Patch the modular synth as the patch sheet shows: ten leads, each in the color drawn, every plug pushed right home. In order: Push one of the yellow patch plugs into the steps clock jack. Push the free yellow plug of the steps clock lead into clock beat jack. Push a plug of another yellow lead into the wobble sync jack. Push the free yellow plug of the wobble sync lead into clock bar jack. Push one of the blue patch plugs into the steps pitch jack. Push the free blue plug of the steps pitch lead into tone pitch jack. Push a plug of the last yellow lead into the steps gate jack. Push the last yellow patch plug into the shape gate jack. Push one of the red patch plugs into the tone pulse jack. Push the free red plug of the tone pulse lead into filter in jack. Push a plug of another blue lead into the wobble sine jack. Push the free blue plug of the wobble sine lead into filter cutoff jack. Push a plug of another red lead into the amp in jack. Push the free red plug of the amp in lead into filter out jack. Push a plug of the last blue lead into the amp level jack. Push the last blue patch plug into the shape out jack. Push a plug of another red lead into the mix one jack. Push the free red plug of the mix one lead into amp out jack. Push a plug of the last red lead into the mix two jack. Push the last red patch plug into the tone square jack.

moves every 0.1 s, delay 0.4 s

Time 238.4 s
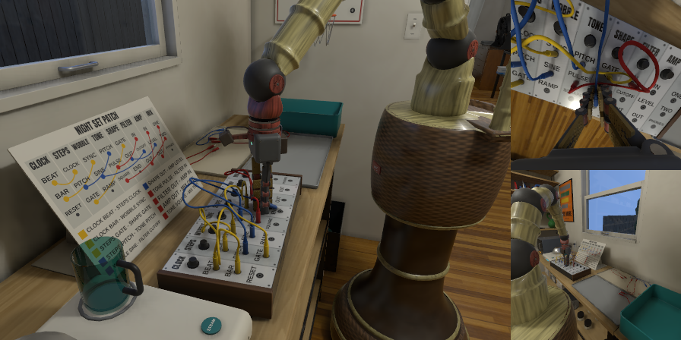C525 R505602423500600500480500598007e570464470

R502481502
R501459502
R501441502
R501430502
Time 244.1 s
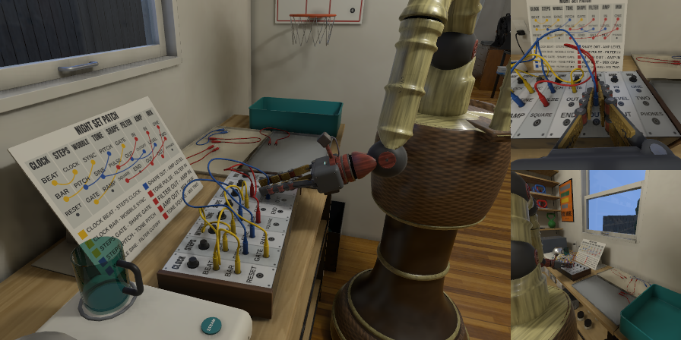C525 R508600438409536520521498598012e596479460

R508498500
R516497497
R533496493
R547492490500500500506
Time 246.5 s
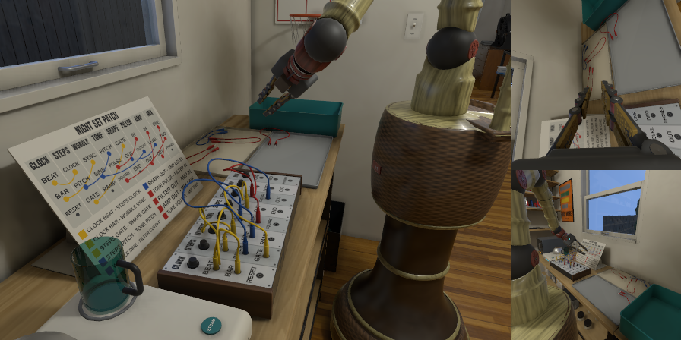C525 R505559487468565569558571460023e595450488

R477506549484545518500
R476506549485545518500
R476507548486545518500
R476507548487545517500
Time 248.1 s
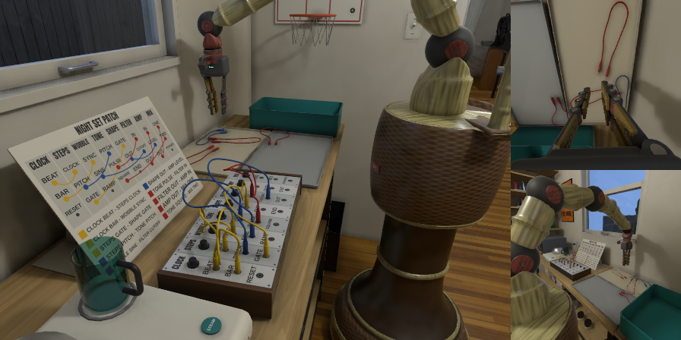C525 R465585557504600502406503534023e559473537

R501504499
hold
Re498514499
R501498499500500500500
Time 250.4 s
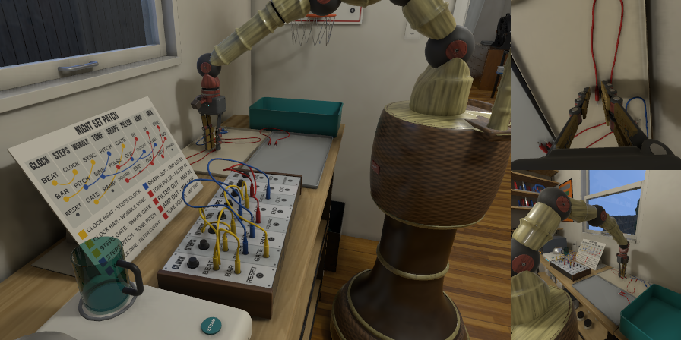C525 R460615548501600500413501549023e550492536

R501500500500500500490
R501500500500500500490e499510499
R502500500500500500490
hold
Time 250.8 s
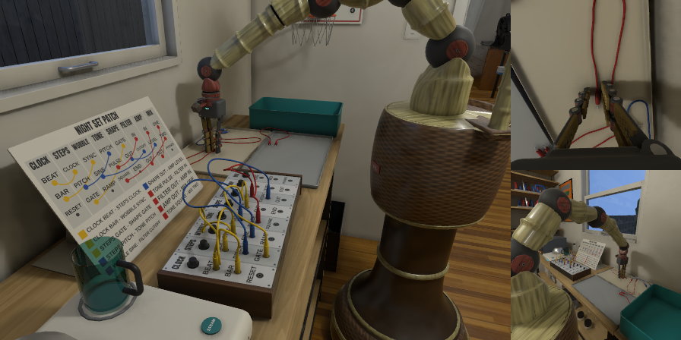C525 R460616548500600500413500549023e550493536

hold
R502500500500500500480
hold
hold
hold
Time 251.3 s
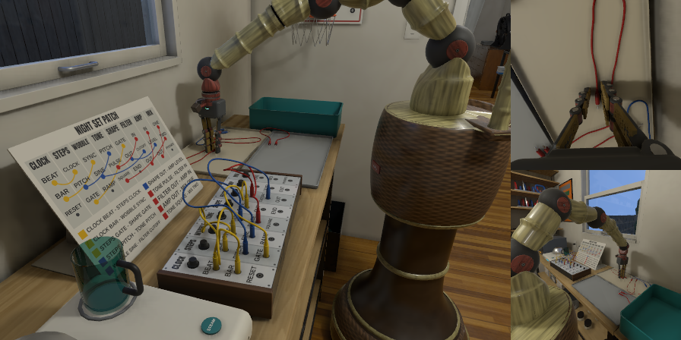C525 R460616548500600500413500549016e550493536

hold
hold
hold
hold
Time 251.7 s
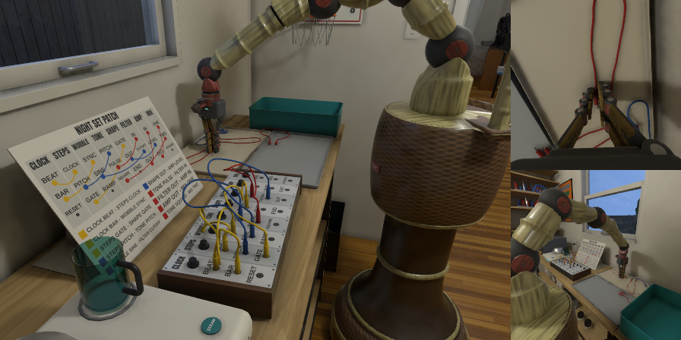C525 R460616548500600500413500549008e550493536

hold
R501490500
R501479500
R500458500
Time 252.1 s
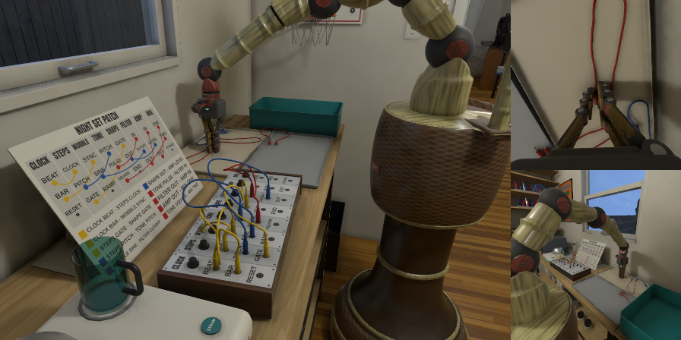C525 R460616548500600500413500549008e550493536

R501442499
R501431499500497500500e509472497
R503431499501493500500e510474496
R503433499502486500500e510476496
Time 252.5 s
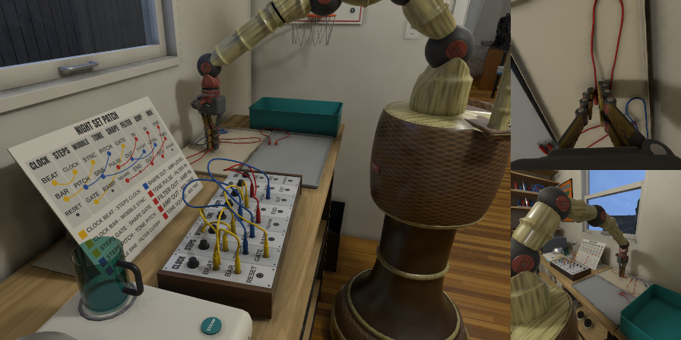C525 R460611548500600500413500549007e551491536

R503433499502480499500
R504434499503475499500
R505436499504471499500
R507436498504467499500
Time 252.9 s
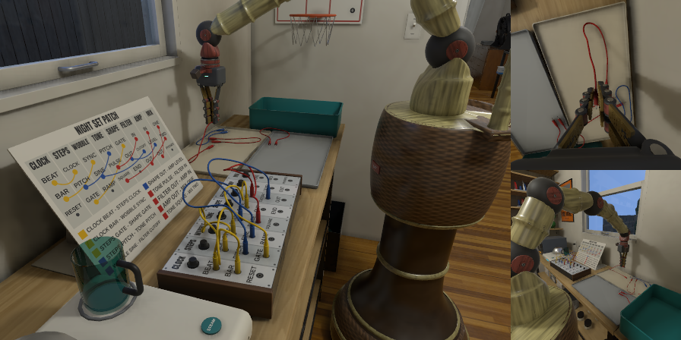C525 R460585548499600501410499543007e557477535

R507436498505463498500
R508436498506456498500
R509438498507451497500
R512438497507448496500
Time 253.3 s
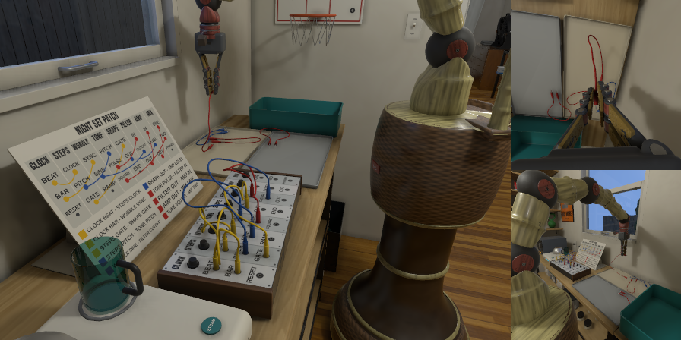C525 R462556548498600505400498501007e566462532

R515440496508447495500
R520446495509446495500e520481491
R524453494509446495500e527481491
R530464493510446493500e531481491
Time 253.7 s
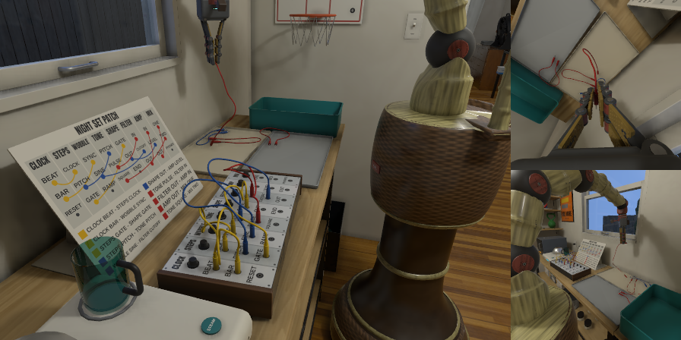C525 R465534547496599512415502447007e572453529

R534473492511446493500
R538485490511447492500
R542493489512447491500
R547497488513447490500
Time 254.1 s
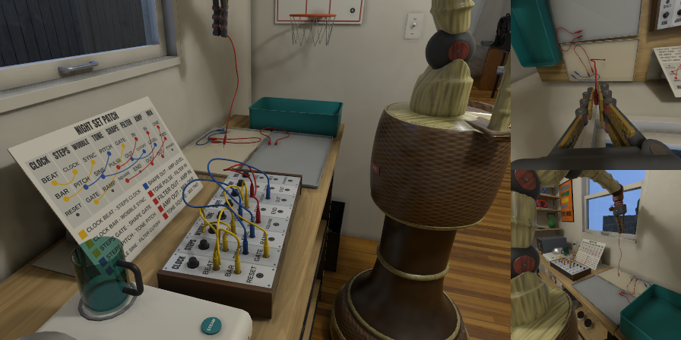C525 R475512545489597520486518403007e588441525

R551498487514447490500
R555498486515448490500
R558498485515449489500
R560498485516450488500
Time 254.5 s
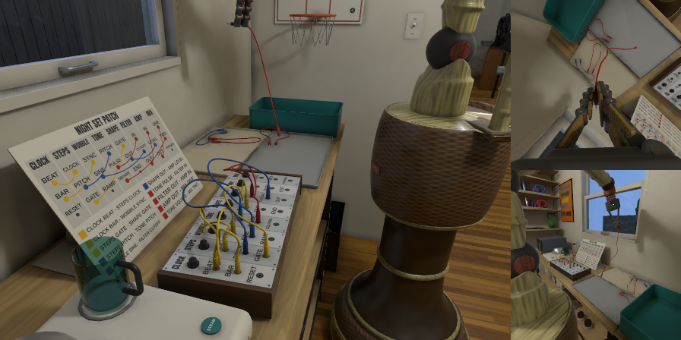C525 R492508541482595526558531425007e609432522

R560498485516452488500
R560499485515458489500
R558499486513464490500
R551498488511469491500
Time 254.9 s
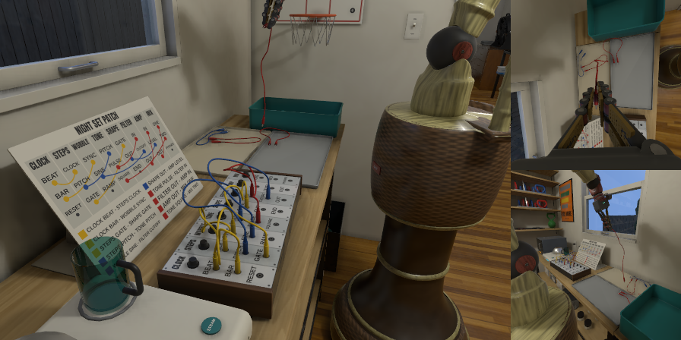C525 R512508536475592531593532482007e630429521

R543498490510473492500
R536499492509477494500
R532499492507481494500
R529498493505486496500
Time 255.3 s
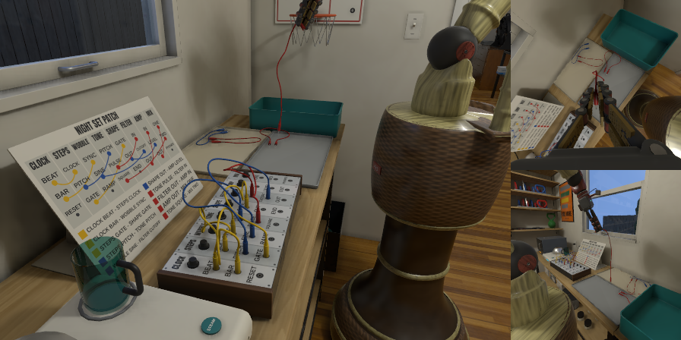C525 R536508530467588533589517543007e657429523

R525497494504491497500
R518498497
R510499498
R503499500
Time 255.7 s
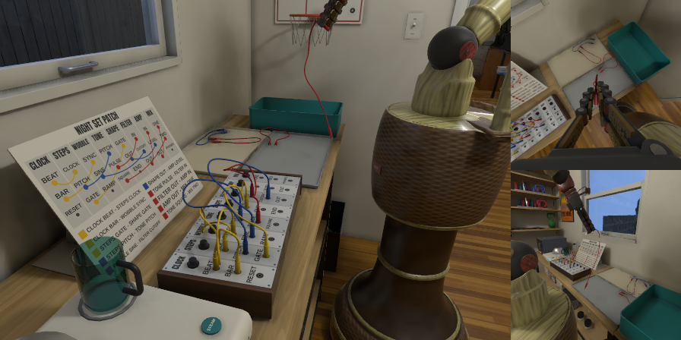C525 R552508526463587533570502571007e677433531

hold
R500498501
hold
hold
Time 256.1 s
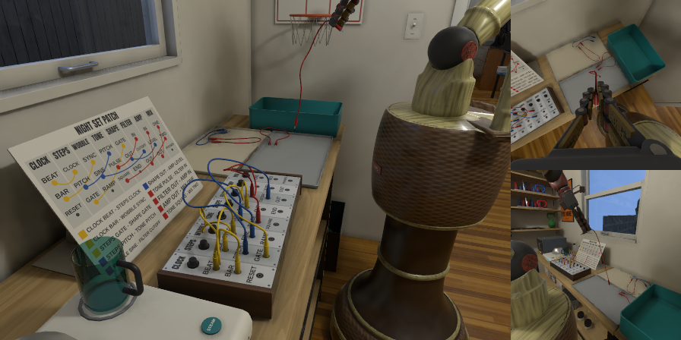C525 R557508525463586534567500574007e681435533

hold
R501499502
R501499503
hold
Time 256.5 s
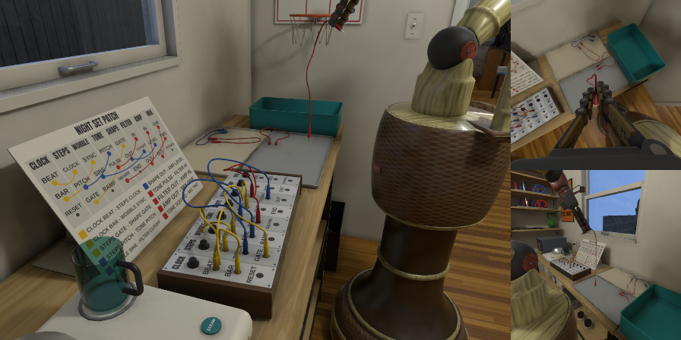C525 R557508525463587534568500574007e681435533

hold
hold
hold
hold
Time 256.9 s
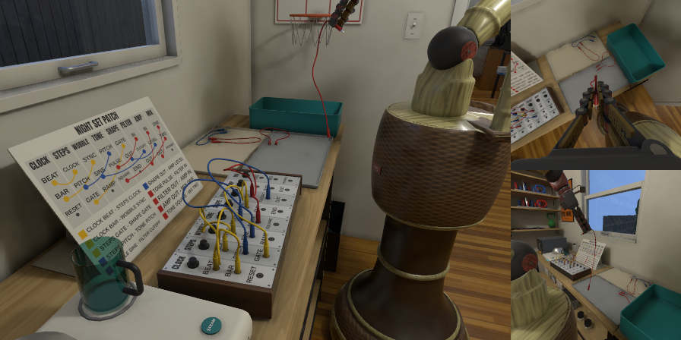C525 R557508525463587534568500574007e681435533

hold
hold
hold
hold
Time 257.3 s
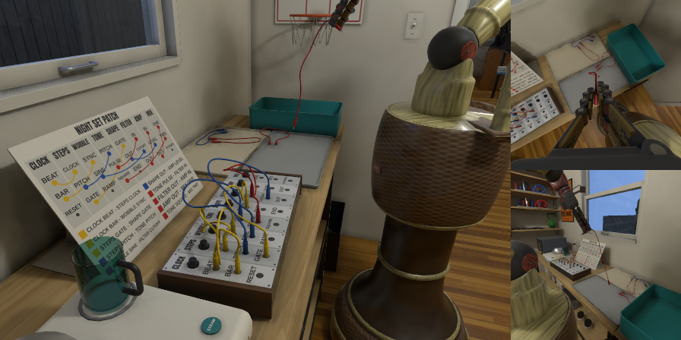C525 R557508525463587534568500574007e681435533

hold
hold
hold
hold
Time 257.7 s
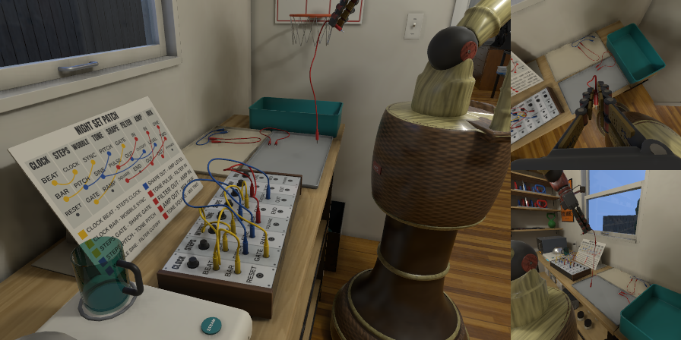C525 R557508525463587534568500574007e681435533

hold
hold
hold
hold
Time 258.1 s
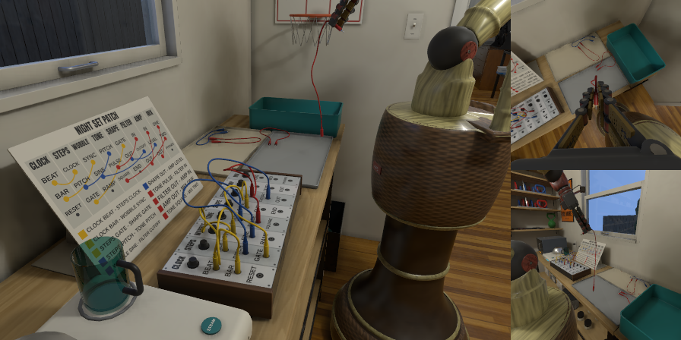C525 R557508525463587534568500574007e681435533

hold
hold
hold
hold
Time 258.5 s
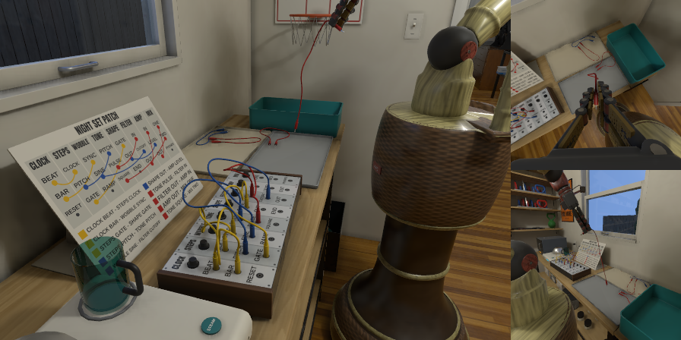C525 R557508525463587534568500574007e681435533

hold
hold
hold
hold
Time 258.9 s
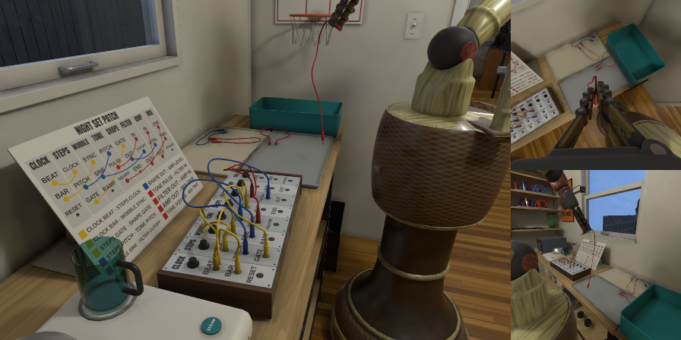C525 R557508525463587534568500574007e681435533

hold
hold
hold
hold
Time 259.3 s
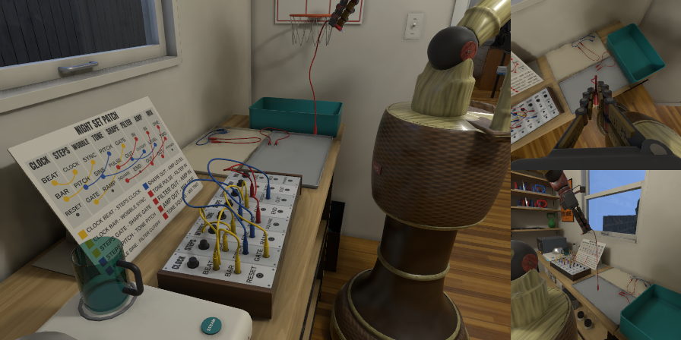C525 R557508525463587534568500574007e681435533

hold
hold
hold
hold
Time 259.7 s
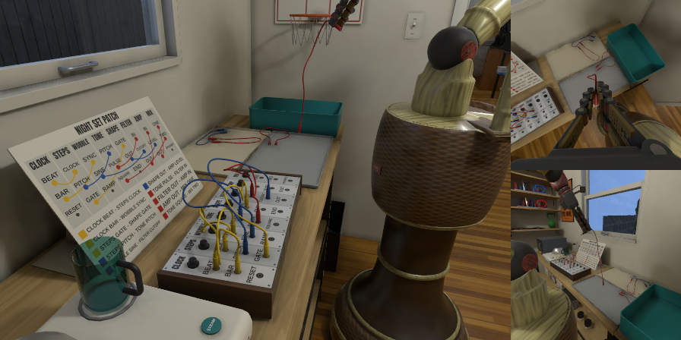C525 R557508525463587534568500574007e681435533

hold
hold
hold
hold
